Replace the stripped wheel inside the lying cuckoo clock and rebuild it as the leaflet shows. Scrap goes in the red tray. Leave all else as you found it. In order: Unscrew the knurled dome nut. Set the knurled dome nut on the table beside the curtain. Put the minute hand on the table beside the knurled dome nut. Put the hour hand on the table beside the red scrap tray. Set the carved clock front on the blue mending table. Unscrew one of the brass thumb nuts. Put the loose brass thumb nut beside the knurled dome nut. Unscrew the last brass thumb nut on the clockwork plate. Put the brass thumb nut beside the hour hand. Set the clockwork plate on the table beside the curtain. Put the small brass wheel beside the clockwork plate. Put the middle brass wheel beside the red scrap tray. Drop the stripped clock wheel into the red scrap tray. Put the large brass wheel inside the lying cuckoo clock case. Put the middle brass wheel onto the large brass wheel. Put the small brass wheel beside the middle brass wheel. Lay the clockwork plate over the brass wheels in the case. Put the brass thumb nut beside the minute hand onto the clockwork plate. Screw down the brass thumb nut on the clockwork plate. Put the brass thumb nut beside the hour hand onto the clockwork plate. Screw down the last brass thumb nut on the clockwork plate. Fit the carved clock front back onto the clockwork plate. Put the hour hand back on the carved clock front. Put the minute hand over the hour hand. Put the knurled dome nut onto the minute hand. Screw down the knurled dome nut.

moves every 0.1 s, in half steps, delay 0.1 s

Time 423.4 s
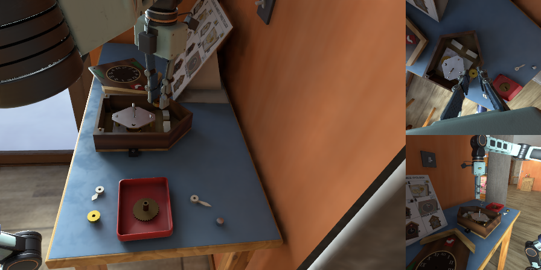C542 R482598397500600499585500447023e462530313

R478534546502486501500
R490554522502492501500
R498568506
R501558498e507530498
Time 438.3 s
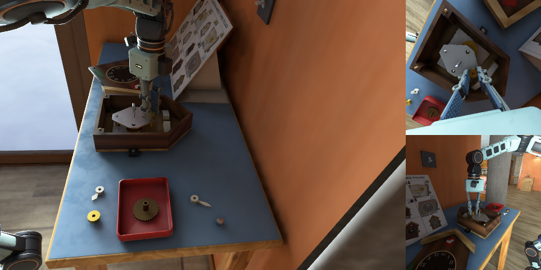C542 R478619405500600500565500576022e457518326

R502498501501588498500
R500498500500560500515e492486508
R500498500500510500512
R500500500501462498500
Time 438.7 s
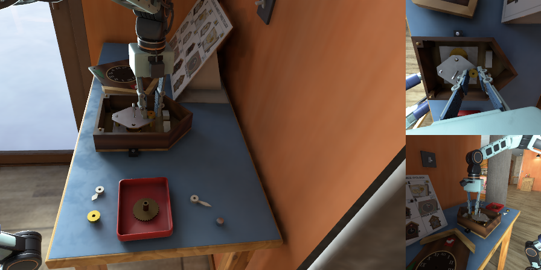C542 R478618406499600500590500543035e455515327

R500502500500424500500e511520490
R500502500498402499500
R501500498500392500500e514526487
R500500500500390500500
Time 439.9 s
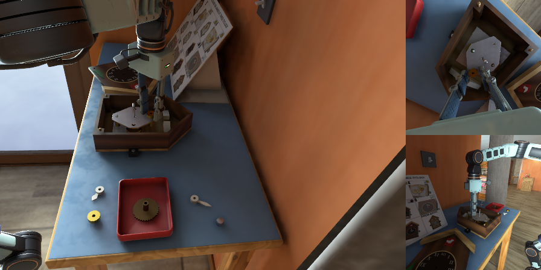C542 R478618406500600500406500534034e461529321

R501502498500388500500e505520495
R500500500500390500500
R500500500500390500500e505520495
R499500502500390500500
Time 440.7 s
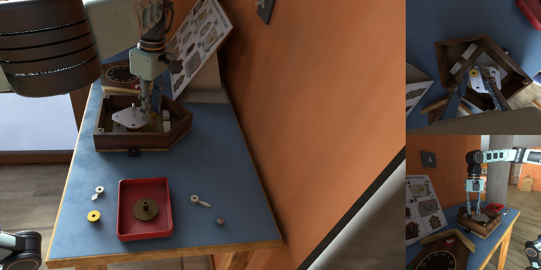C542 R478618405500600500476500403034e463536319

R500500500500390500500e503516497
R500500500500390500500
R500502500500392500500e502514499
R500500500500394500500
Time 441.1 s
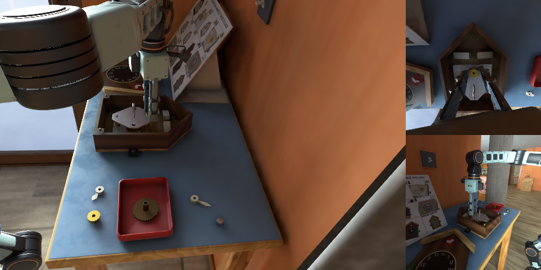C542 R478619406500600500556500417034e464539319

R500500500500412500500e502510501
R500500500500438500500
R500500500500468500500
hold
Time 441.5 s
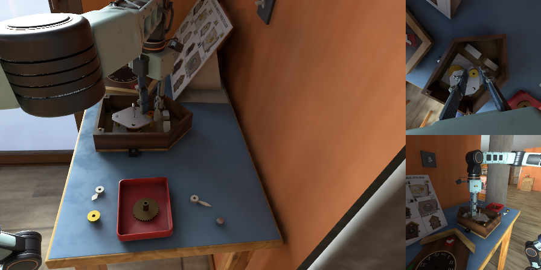C542 R478619406500600500588500453034e464540319

R500500500500498500500
hold
hold
R500500500500524500466
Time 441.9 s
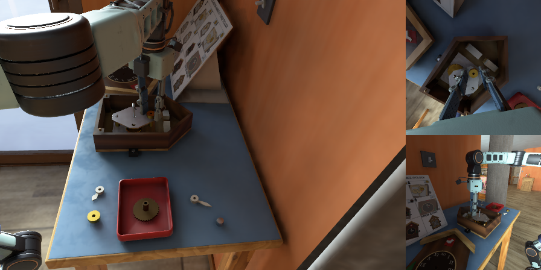C542 R478619405500600500589500454034e464540319

R500500500500552500500e499498502
R500500500500578500500
R500500500500598500500e499492504
R500500500500608500500
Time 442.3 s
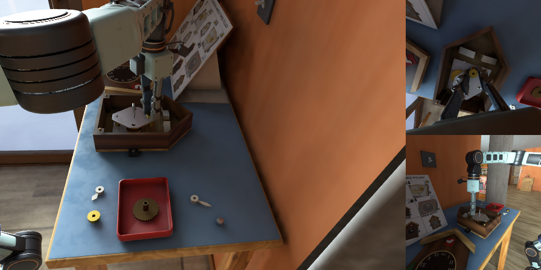C542 R479619405500600500552500414024e463539319

R498500501500612500500e498490506
R498500501498612499500
R498500501500610500500e498488501
R498500501500610500500
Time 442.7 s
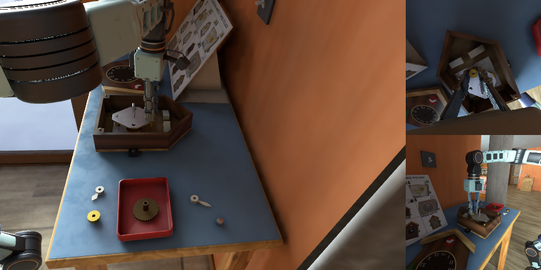C542 R479619405500600500470500405024e463536319

R499500502500610500500e497488503
R499500504500610500500
R499500504500610500500e497488505
R499500504500610500500
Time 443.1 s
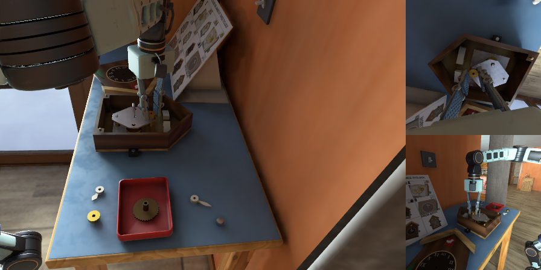C542 R479619405500600500414500448024e462534320

R499500504500610500500e496484507
R499500504500610500500
R499500504501610498500e495482505
R501500504501610498500
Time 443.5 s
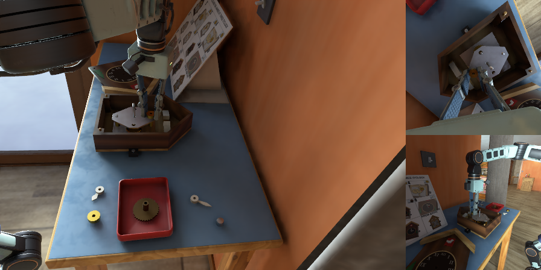C542 R478619405500600500408500539024e461529321

R501500504501610498500e494482509
R501500502501610498500
R501500502501608498500e494482509
R501500502501610498500
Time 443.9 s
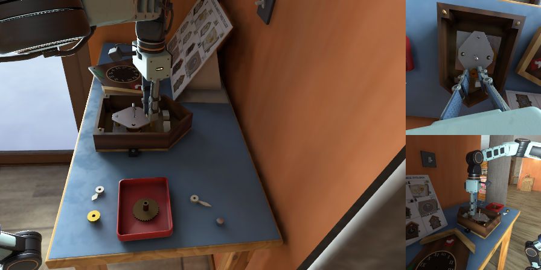C542 R478619405500600500466500594024e460525322

R501498502501612498500e491476512
R501500502498610499500
R501500502498610499500e488476513
R502498501499610498500
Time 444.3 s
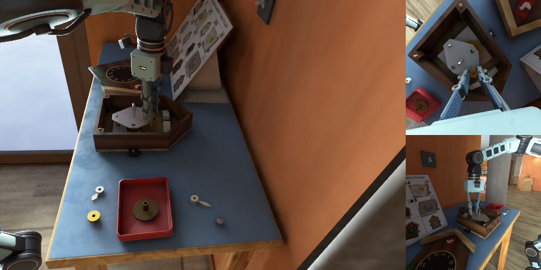C542 R478619405499600500548500588024e458520325

R502498501501606498500e487476511
R502498501501590498500
R500498500500564500500
R499496502500532500500
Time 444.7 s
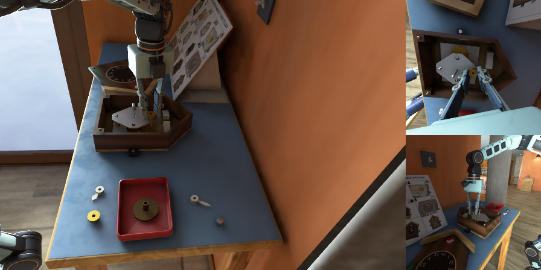C542 R478619405500600500591500541023e455515327

R499494502500512500500
hold
hold
R500496500
R500498500500500500514
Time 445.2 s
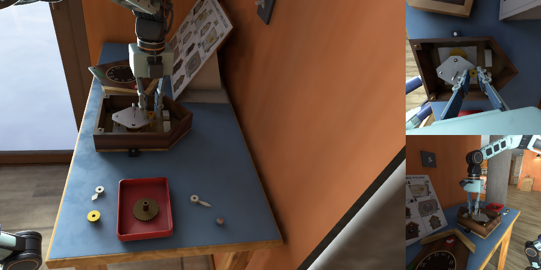C542 R478619405500600500593500537022e455515327

R499498502500500500512
hold
hold
R501498498
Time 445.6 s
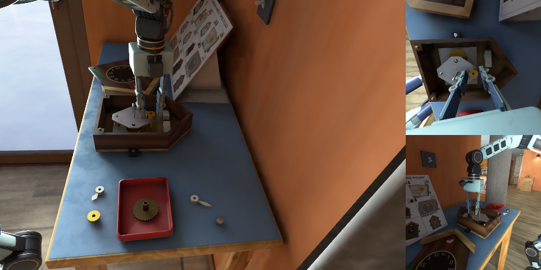C542 R478618406500600500593500537034e455515328

R501478498e500494492
R501454498e495482488
R501434498e489472489
R499424498500496500500e485466488
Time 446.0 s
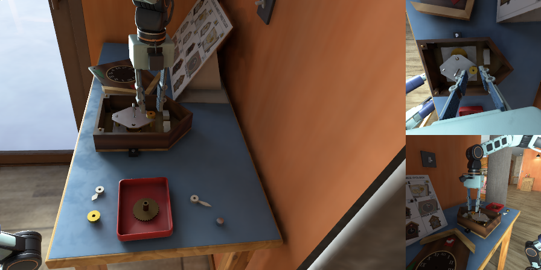C542 R478609405500600500593500536034e453511325

R494434482500470500500e488470474
R491454463500442500500e495480455
R484476436499420502500e500486430
R478490411499412502500e501488411
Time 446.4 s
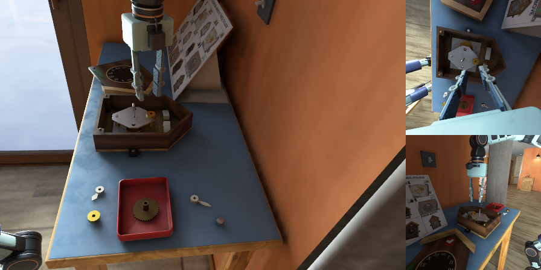C542 R476599398500600500573499569034e452506315

R475498400499408502500e497492400
R475500398498406501500e492498398
R475502400498408501500e487504399
R475502398498408501500e483510398
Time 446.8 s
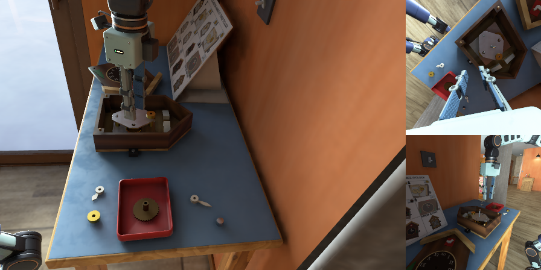C542 R471598376501600501511499599034e449504293

R474502396497408503500e480516397
R475502400497410503500e475522398
R475502400499408502500e469526399
R475502398499408502500e463532399
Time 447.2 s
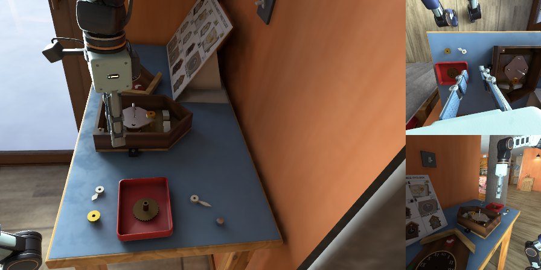C542 R465598354501600501445500583034e443508270

R475506400497406503500e461538405
R477514407498406501500e460546415
R482532427498406501500e472552433
R487552447498406501500e488558453
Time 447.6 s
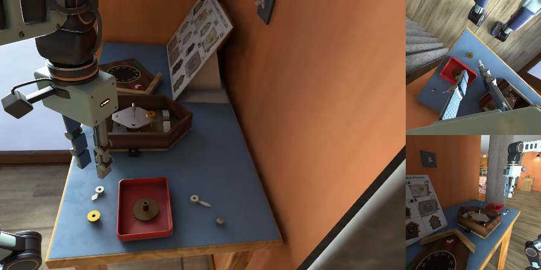C542 R460602334501600501404501527034e434518250

R493568473498416501500e506560477
R496570491498430501500e517552492
R498558499499452502500e516536502
R500546500500474500500e512528503
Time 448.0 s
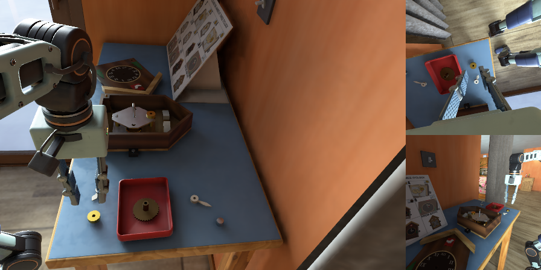C542 R459616330499600500403500475034e436530247

R500536500
R500528500500496500500
R500516500
hold
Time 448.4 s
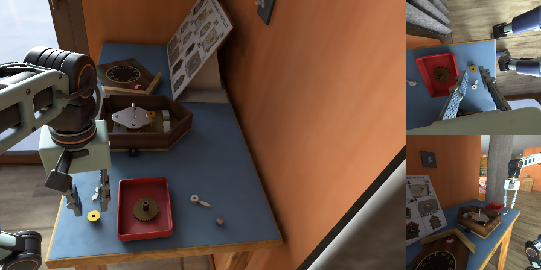C542 R459622330499600500405499469034e437533247

hold
R500500500
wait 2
R500518500
R502534499
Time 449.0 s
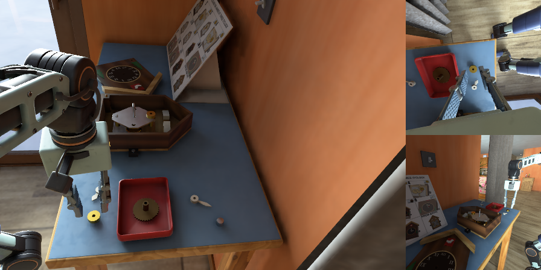C542 R459623330500600500405500470034e437533247

R502534501
R500526500e504518499
R498514499e501514496
hold
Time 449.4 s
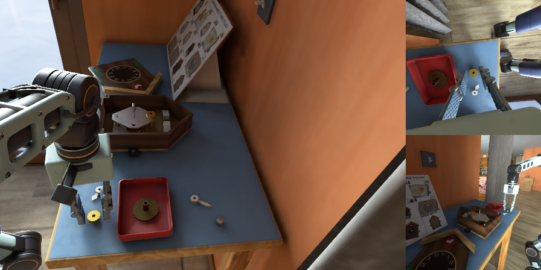C542 R459630330499600500405499470034e439537247

R500500500
R500500500501500498466
hold
hold
R502500501
